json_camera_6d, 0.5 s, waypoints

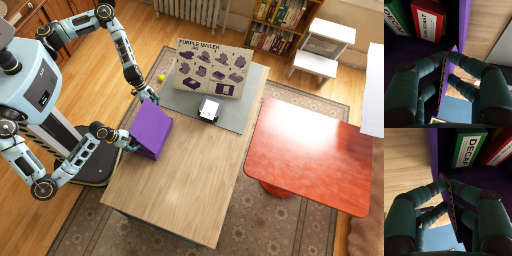R -270 80 1242, 58 31 75, 24 -95 21, 0, tips 19 -8 128, 19 5 128, -19 7 129, -19 -6 128. L -195 -101 1332, 41 73 54, 43 -68 59, 0, tips 19 7 127, 19 -6 128, -19 -7 129, -19 5 127. Base. Camera 2094, 5 -43 -90
{"right": {"position": [-0.270, 0.080, 1.242], "rotation": [-0.779, -0.062, 0.624, 0.242, -0.948, 0.208], "gripper": 0.000, "thumb": [0.019, -0.008, 0.128], "index": [0.019, 0.005, 0.128], "middle": [-0.019, 0.007, 0.129], "ring": [-0.019, -0.006, 0.128]}, "left": {"position": [-0.195, -0.101, 1.332], "rotation": [-0.805, 0.010, 0.593, 0.429, -0.680, 0.595], "gripper": 0.000, "thumb": [0.019, 0.007, 0.127], "index": [0.019, -0.006, 0.128], "middle": [-0.019, -0.007, 0.129], "ring": [-0.019, 0.005, 0.127]}, "base": [0.000, 0.000, 0.000]}

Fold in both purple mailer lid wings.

{"right": {"position": [-0.271, 0.079, 1.244], "rotation": [-0.774, -0.052, 0.631, 0.229, -0.952, 0.203], "gripper": 0.001, "thumb": [0.019, 0.010, 0.118], "index": [0.019, -0.024, 0.105], "middle": [-0.019, -0.025, 0.103], "ring": [-0.019, 0.023, 0.107]}, "left": {"position": [-0.196, -0.101, 1.333], "rotation": [-0.796, 0.012, 0.605, 0.442, -0.672, 0.595], "gripper": 0.001, "thumb": [0.019, -0.003, 0.123], "index": [0.019, 0.011, 0.117], "middle": [-0.019, 0.012, 0.117], "ring": [-0.019, -0.010, 0.118]}, "base": [0.000, 0.000, 0.000]}
